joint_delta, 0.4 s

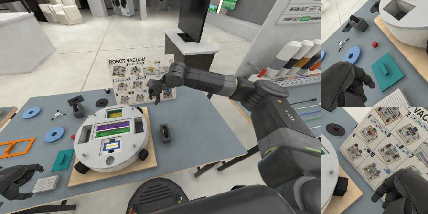R joints 83 39 -79 106 64 -65 49, 502 -64 969, -7 14 -99, 92 40 -1, 19, tips 15 23 124, 15 70 126, 7 44 74, -10 40 66, -22 39 60. L joints 97 126 -113 138 62 -43 19, 240 430 886, 0 1 -100, -100 2 0, 41, tips 15 -8 125, 15 -85 126, 6 -44 74, -10 -41 66, -21 -39 59. Torso joints 287. Base. Head -11 46. Camera 91 -15 1376, 65 -14 -75, -20 -98 1

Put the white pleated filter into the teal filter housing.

R500500500500500500500501t500500500i500500500m500500500r500500500l501500499 L511483424481425534546499t499499500i500500500m500500499l500500500 B500500500
